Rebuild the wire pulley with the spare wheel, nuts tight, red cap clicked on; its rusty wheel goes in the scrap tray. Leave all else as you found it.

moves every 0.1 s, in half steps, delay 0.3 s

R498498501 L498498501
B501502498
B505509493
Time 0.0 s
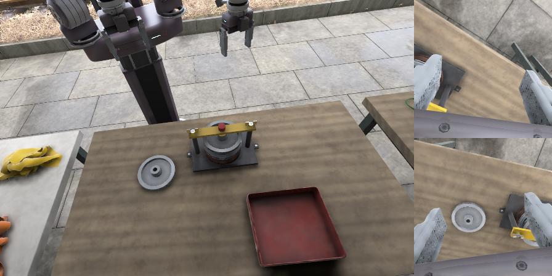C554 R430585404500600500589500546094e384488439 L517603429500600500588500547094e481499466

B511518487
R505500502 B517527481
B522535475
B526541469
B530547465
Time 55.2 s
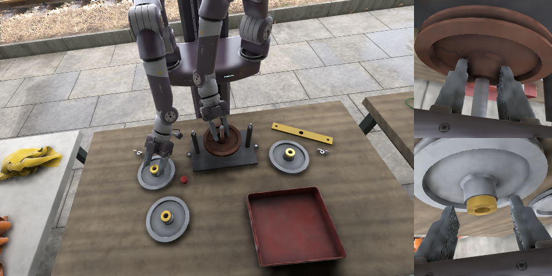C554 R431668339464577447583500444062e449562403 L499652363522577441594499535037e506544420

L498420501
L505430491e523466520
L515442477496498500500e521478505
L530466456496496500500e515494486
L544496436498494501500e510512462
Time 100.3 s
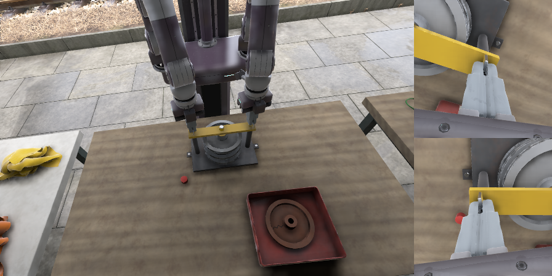C554 R474635361500600500598500518003e457529408 L526635366500600500598500518003e532528414

R499494503
L498494501500502500500
hold
hold
R499498503 L499498503
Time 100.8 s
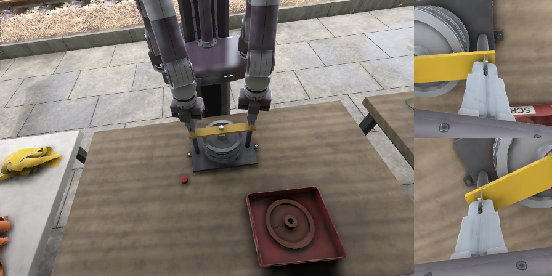C554 R474635361500600500598500481003e457529409 L526635366500600500598500482003e532528415

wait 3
R499498503500500500540 L499498503500500500540
R499498503500500500540 L499498503500500500540
R499498503500500500532 L499498503500500500529
hold
R503498501 L503498501
R509498500 L508500498
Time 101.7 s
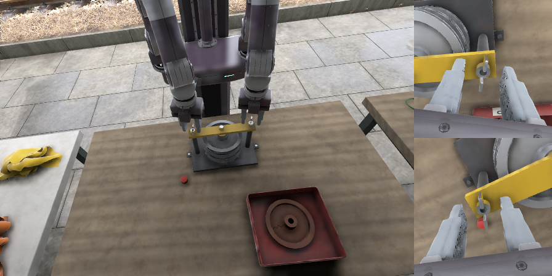C554 R474635361500600500598500481043e457529409 L526634366500600500598500481043e532528415

R514500511498498501500 L513500509500498500500
R515500535498492501500 L515500535500492500500
R524498548500486500500 L524498548500486500500
R546498531500484500500 L546496531500484500500
R555500498500484500500 L555498498500484500500
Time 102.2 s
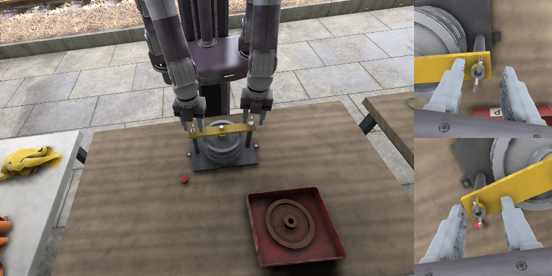C554 R476636362500600500598500483044e458529409 L528635367500600500599500483044e533528415

R536500464502486499500 L536500464500484500500
R514500446502484499500 L514500446500484500500
R499500440499484498500 L500500442499484498500
R486498449499484498500 L485500447499484498500
R457498472500484500500 L455500473499484498500
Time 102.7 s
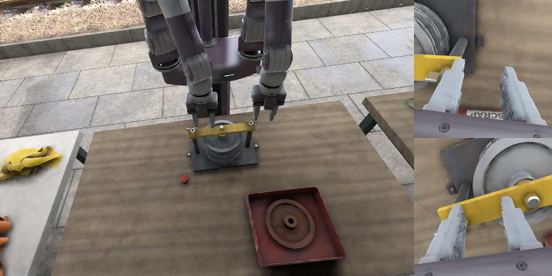C554 R485635363499600500600501497044e463530410 L537635368499600500600501497044e538527417

R442498504498484501500 L442498504499486498500
R454498538497484499500 L456496537500486500500
R475500562498484501500 L474498560498484501500
R485500570501486502500 L485498570498484501500
R503498565501486502500 L504498567501484502500
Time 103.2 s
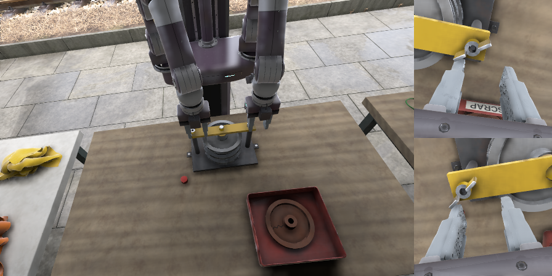C554 R477636356500600500599500512043e460532405 L529635360501600500599499512044e534531411

R536498545500484500500 L536498545501484502500
R554500515500484500500 L554500515503484501500
R547500481503484501500 L547500481502486499500
R533498455502484499500 L532500455500486500500
R522498445499484498500 L522500445500484500500
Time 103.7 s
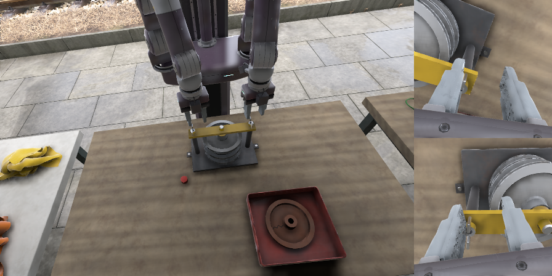C554 R479636370500600499596500527044e459527414 L531635375500600499596500527044e535526420

R505500446499484498500 L505500446499484498500
R469500460500486500500 L471500459499484498500
R446498485500486500500 L446498485499484498500
R445498520497484499500 L445498520499484498500
R455500549498484501500 L455498549498484501500
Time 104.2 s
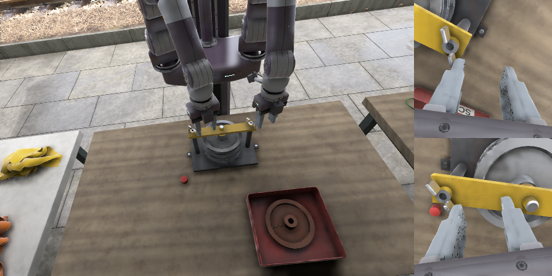C554 R485636358500600500591500541043e463532407 L537635363500600500591500541043e538529413

R464500562500484500500 L464498562499484503500
R481498565501484502500 L482498563501486502500
R517498556501486502500 L518498554500486500500
R545500533501486502500 L545500536500484500500
R550500498501484502500 L551500499501484502500
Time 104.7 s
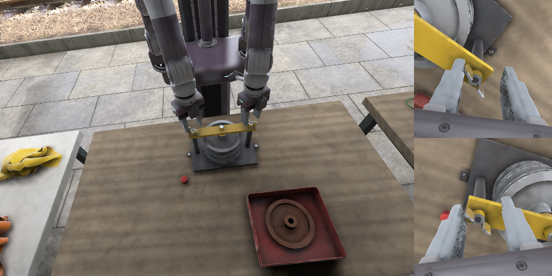C554 R473636366500600499584500554044e457528411 L525635371500600499584500554044e532527417

R545498469502484499500 L546500471503484501500
R540498455502484499500 L540500454502484499500
R524500450499484498500 L523500451499484498500
R488500453499484498500 L488498453499484498500
R455498467499484498500 L456498466499484498500
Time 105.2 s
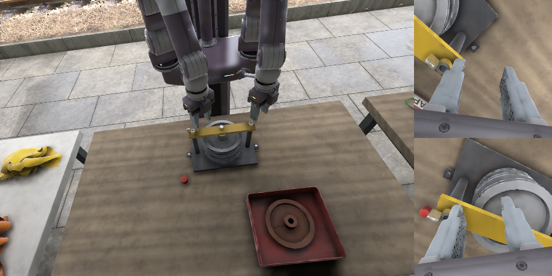C554 R483636368499600500576501565044e461528412 L535635373499600500575500566044e536526419

R445498501497484499500 L442498500497484499500
R444498530498484501500 L443498528497486499500
R445500547501486502500 L447496546498486501500
R460500553500486500500 L461496553500484500500
R497498557500484500500 L497498557501484502500
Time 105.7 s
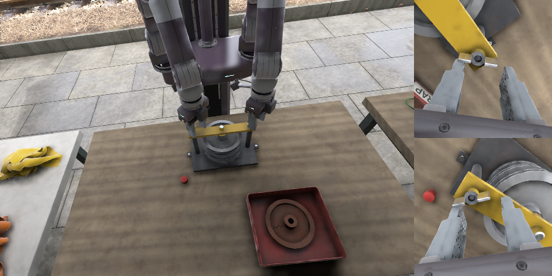C554 R477636360500600499565500576044e459530408 L529636365500600500565500576044e534529414

R531498549501484502500 L531500549501486502500
R549498518501486502500 L549500518501486502500
R554498487501486502500 L555500489502484499500
R554500469500484500500 L553500472502484499500
R539500461499484498500 L540500463500484500500
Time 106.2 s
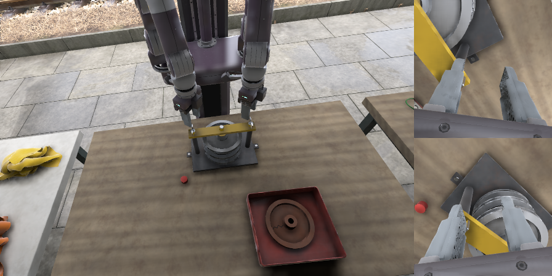C554 R474636373500600499553501585044e456526416 L526635378500600499553501585044e533525422

R505500451500484500500 L505500451499484498500
R471498454500484500500 L472498452499484498500
R450498480499484498500 L447498479499484498500
R439500508499484498500 L436500507499484498500
R434500524500484500500 L435500523498486501500
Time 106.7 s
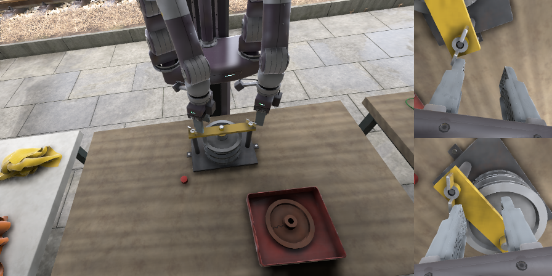C554 R482637363499600500540500592043e462530410 L534636368500600500540500592043e537528417

R444498536498486501500 L447498537498486501500
R476498556498486501500 L478498555498484501500
R511500559501484502500 L511498559501484502500
R541498533501484502500 L539498534501484502500
R556498506501484502500 L555498507500486500500
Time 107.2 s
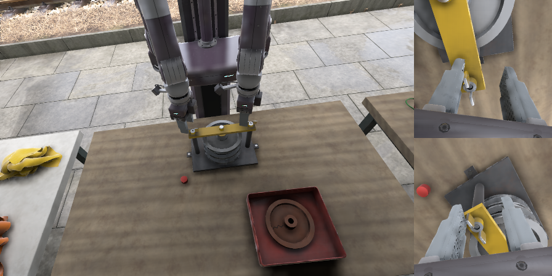C554 R468637367500600499526501596044e455528412 L520636372501600499526501597044e530528417

R560500490500484500500 L560500490500486500500
R550500480501484497500 L551500477502484499500
R524498454501484497500 L524500454502484499500
R490498445499484498500 L490500447499484498500
R460498464499484498500 L459500462497484499500
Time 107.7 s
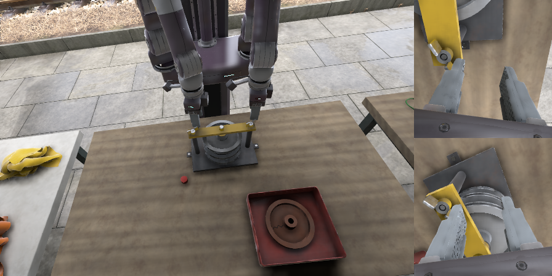C554 R479637371499600500512501599044e459527415 L531636376500600500512500599044e535526422

R450498485498488501500 L449498483499486498500
R468498489498494501500 L468498489
R488498490 L487498491498498501500
L497498495
L502498499
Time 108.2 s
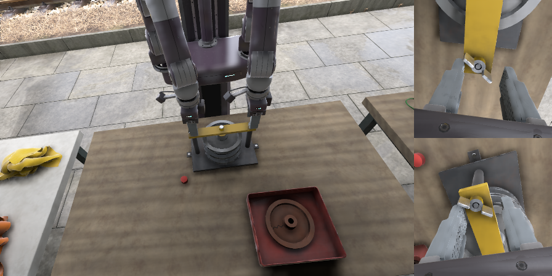C554 R474637362500600500498500600044e458529409 L526636367501600500498500600044e533529415

R501498502
R499498503500500500460 L502498504500500500460
R499498503500500500460 L499498503500500500460
R500500504500500500469 L499498503500500500465
hold
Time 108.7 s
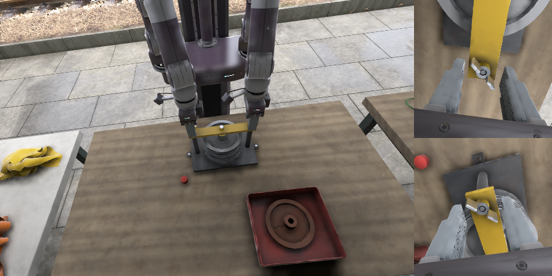C554 R474637361500600500498500600043e457530408 L525636366500600500498500600044e532529414

hold
hold
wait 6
R500498504500538500500 L502498504500538500500
R500498504500578500500 L502498504500578500500
R500498504500594500500 L502498504500594500500
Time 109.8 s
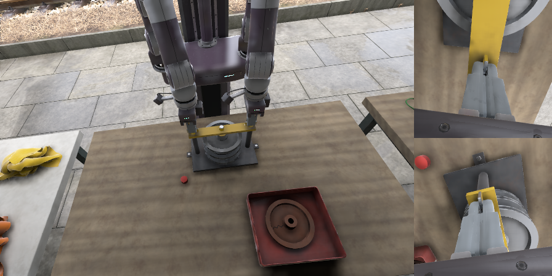C554 R474637360500600499498500600003e457530408 L525636366500600500498500600003e532529414

R500498504500594500500 L502498504500594500500
R500498504500586500500 L501498502500584500500
R500498504499570498500 L501498502500570500500
R500498504499552498500 L501498502500552500500
R500498504499536498500 L501498502500536500500
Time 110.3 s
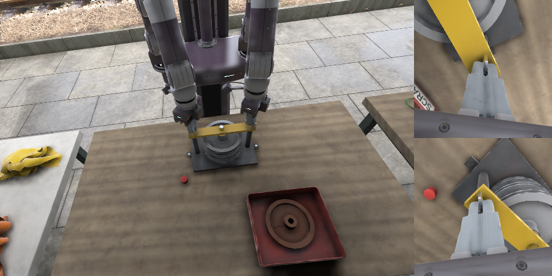C554 R474637360499600500557501582003e458530408 L525636366500600499557500582003e532529415

R500498504500522500500 L501498502500520500500
hold
hold
R500498504500504500527 L501498502500504500527
hold
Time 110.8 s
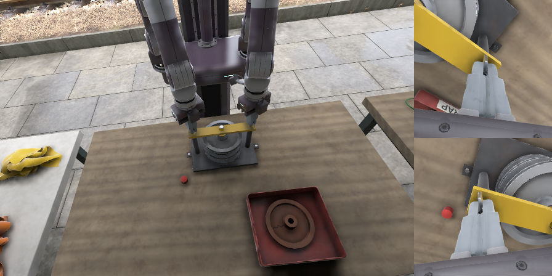C554 R474637360499600500585501552003e458530408 L526636366500600499585500552003e532529415

hold
hold
R500496500 L499496503
R500482500 L499484503
R497468499500500500518 L502472504500500500540
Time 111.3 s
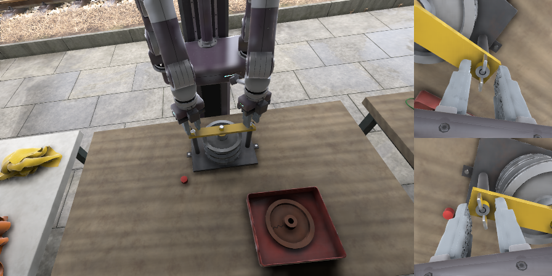C554 R474637361499600500586501551030e457530408 L526636366500600499586500551030e532529414

R491462487500496500500 L509468509500500500540
R483468466500492500500 L519470515500500500540
R475488441500488500500 L532476524500500500524
R468510422500486500500 L542480531
R466530418500486500500 L548484534
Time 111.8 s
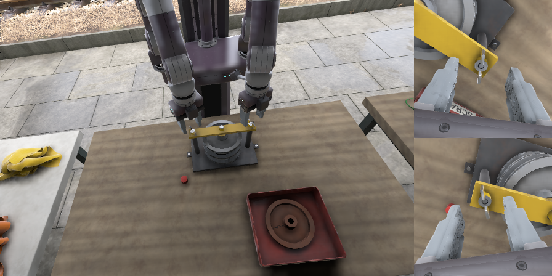C554 R473631359500600500586501551048e456528410 L526631367500600499586500550070e533527418

R468546427498488501500 L549488536502500499500
R473564442498488501500 L551490540
R480576454498488501500 L551490540
R487586469497488499500 L550492538
R490590480497488499500 L549494536
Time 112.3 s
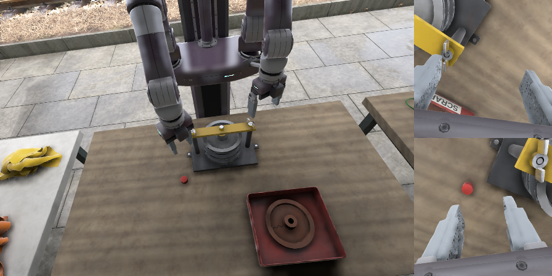C554 R465636340500600501579500561048e454537396 L538626374500600499586501550094e538523426

R495580489498490501500 L543496532
R497566495498494501500 L535496525
R500548500497496499500 L526496521
R499532503 L518498513
R499514503498498501500 L508498507
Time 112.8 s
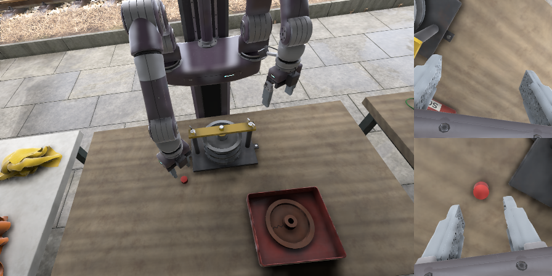C554 R461656332500600501573499569048e454553382 L550625383500600499586501550094e542521434

hold
L499498503500500500500
hold
hold
R500518500
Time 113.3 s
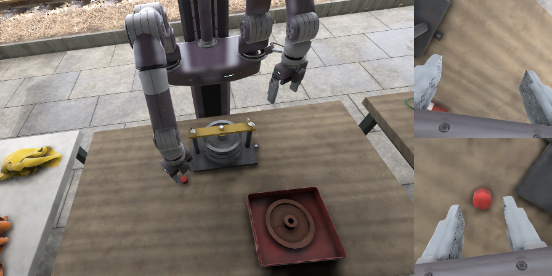C554 R461666331500600500570500571048e454557380 L555625386500600500586500550094e543520436

R499536498
R499542498
R500538500
R499526503
R499514503
hold
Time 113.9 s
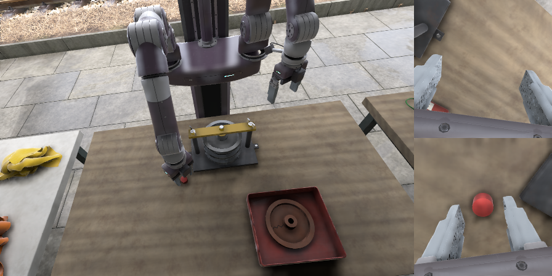C554 R461672331499600500570500571048e455562377 L555625386500600500586500550094e543520436

hold
R500498500499500498460
R500498500500500500460
R499498503500500500461
hold
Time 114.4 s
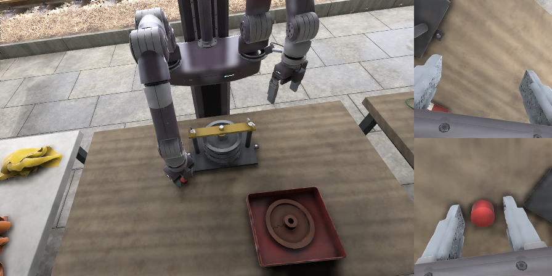C554 R461676331499600500570500571048e455565376 L555624386500600500586500550094e543520436

R501496502
R500484500
R501468502
R503450505
R507434510
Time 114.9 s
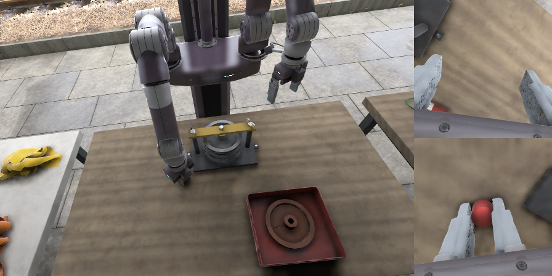C554 R461676331500600500570500571025e455565376 L555625386500600500586500550094e543520436

R518422518
R529414528
R538416537
R546422544
R553428549
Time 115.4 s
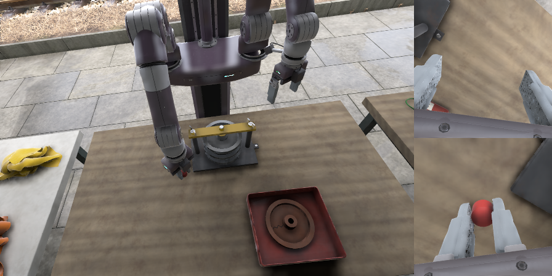C554 R463662332500600499570501571025e455554382 L555625386500600500586500550094e543520436

R559434551
R562440554
R566446557
R568452560
R567456558
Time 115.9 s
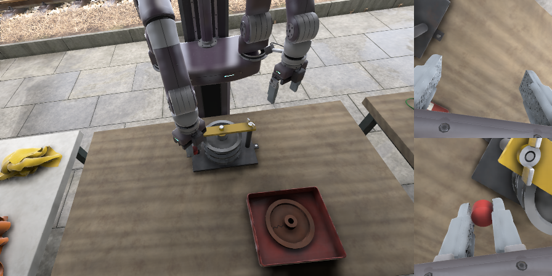C554 R476641344500600499570501571025e460539396 L555625386500600500586500550094e543520436

R560462553502502499500
R548472543
R536480531
R524486522
R511492513
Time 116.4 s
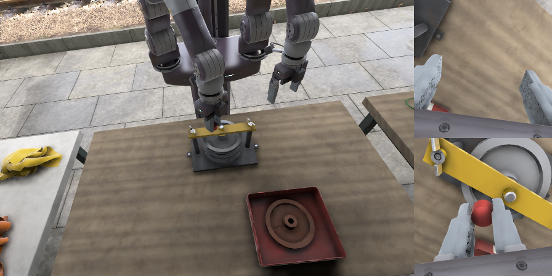C554 R494629358500600499571501571025e466531409 L555625386500600500586500550094e543520436

hold
hold
hold
hold
R499518503
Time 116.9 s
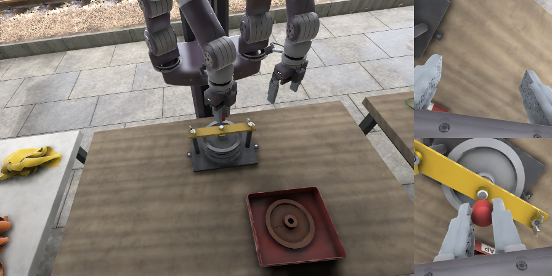C554 R500626363500600500571500571025e467530412 L555625386500600500586500550094e543520436

R501536502
R500538500
R498532501
R497524504
R497518504 L499498503
R499514503
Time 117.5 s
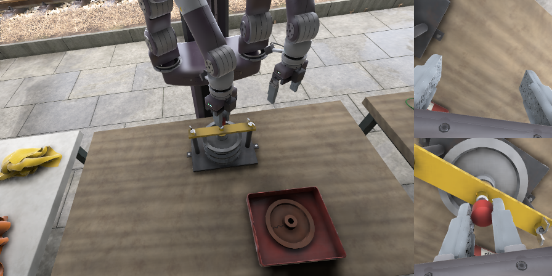C554 R500632363500600500571500571025e469532409 L555625386500600500586500550094e543520436

R498512501
R498514501
R499520503
R500514500
R499514503
